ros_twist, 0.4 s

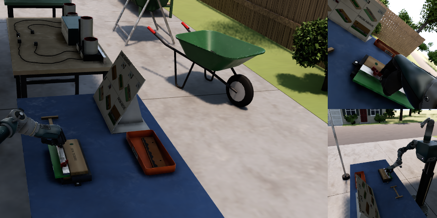R 447 -127 56, 34 9 -94, 94 0 34, 0, tips 21 44 80, 16 54 126, 6 43 75, -10 40 67, -22 39 60. Base. Camera 267 -1696 999, 33 84 -43, 94 -33 8

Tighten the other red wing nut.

twist: {linear: {x: -0.028, y: 0.043, z: 0.000}, angular: {x: 0.00, y: 0.00, z: 0.00}}
gripper: {position: 0.000}
thumb: {thumb_x: 0.000, thumb_y: 0.000, thumb_z: 0.000}
index: {index_x: -0.001, index_y: 0.002, index_z: 0.000}
middle: {middle_x: 0.000, middle_y: 0.000, middle_z: 0.000}
ring: {ring_x: 0.000, ring_y: 0.000, ring_z: 0.000}
little: {little_x: 0.000, little_y: 0.000, little_z: 0.000}
cmd_vel: {linear: {x: -0.001, y: 0.000}, angular: {z: -0.004}}
